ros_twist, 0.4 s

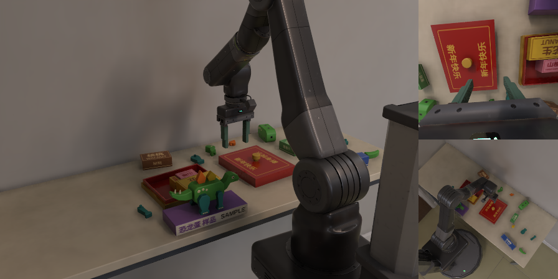R 537 -32 947, -1 1 -100, -13 99 1, 69. Base. Camera -535 548 1457, 84 -38 -38, -42 -91 -2

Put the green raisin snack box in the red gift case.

twist: {linear: {x: 0.038, y: -0.225, z: 0.001}, angular: {x: 0.01, y: -0.01, z: 0.02}}
gripper: {position: 0.069}
cmd_vel: {linear: {x: 0.000, y: 0.000}, angular: {z: 0.000}}
